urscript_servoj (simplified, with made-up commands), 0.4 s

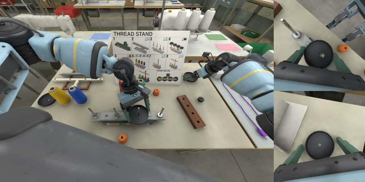R joints 106 20 -70 40 -94 62 -35, 761 -203 777, 34 37 -87, 74 -68 0, 110. L joints 132 36 -109 117 -62 59 -64, 370 62 831, -34 -36 -87, -73 68 0, 90. Torso joints 327. Base. Head 17 53. Camera 210 22 1219, 57 17 -80, 29 -96 0
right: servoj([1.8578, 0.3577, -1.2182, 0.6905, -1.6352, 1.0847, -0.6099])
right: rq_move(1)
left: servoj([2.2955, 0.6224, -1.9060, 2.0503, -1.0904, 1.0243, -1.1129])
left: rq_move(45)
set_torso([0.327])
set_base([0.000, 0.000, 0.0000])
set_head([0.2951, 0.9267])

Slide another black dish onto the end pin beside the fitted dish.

right: servoj([1.8579, 0.3592, -1.2184, 0.6935, -1.6356, 1.0849, -0.6082])
right: rq_move(80)
left: servoj([2.2970, 0.6210, -1.9107, 2.0559, -1.1041, 1.0174, -1.1051])
left: rq_move(1)
set_base([0.000, 0.000, -0.0001])
